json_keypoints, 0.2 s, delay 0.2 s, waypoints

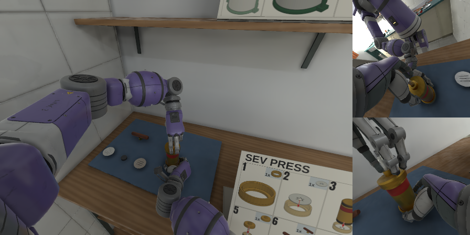R 439 271 27, 41 72 -56, 87 -49 0, 39, tips 15 11 124, 16 84 125, 7 45 62, -10 43 55. L 444 278 142, 1 -1 -100, 75 67 0, 64, tips 14 -6 124, 24 -86 125, 6 -86 126, -11 -43 55. Base. Camera 108 47 573, 68 43 -59, 54 -84 0
{"right": {"points": [390.3, 184.5, 94.2, 413.4, 285.7, 27.0, 464.9, 256.9, 27.3], "thumb": [14.7, 10.7, 124.4], "index": [15.6, 84.3, 125.4], "middle": [6.5, 45.2, 62.4], "ring": [-10.0, 42.9, 55.4]}, "left": {"points": [442.9, 278.9, 261.6, 475.2, 306.4, 141.6, 412.2, 250.1, 141.6], "thumb": [14.3, -6.3, 124.4], "index": [24.2, -85.9, 125.5], "middle": [5.6, -85.7, 125.6], "ring": [-10.7, -43.0, 55.3]}, "base": [0.0, 0.0, 0.000]}

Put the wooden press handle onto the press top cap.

{"right": {"points": [390.6, 184.6, 93.7, 419.0, 282.5, 26.4, 458.5, 261.0, 26.8], "thumb": [13.7, 36.7, 120.4], "index": [17.6, 58.3, 121.4], "middle": [6.5, 44.4, 62.9], "ring": [-10.0, 43.0, 55.4]}, "left": {"points": [440.3, 300.5, 351.6, 462.5, 343.3, 231.8, 420.2, 257.6, 231.4], "thumb": [15.3, -2.3, 124.5], "index": [24.2, -91.8, 125.5], "middle": [6.7, -91.5, 125.6], "ring": [-9.7, -40.7, 64.0]}, "base": [-0.3, -0.3, 0.000]}
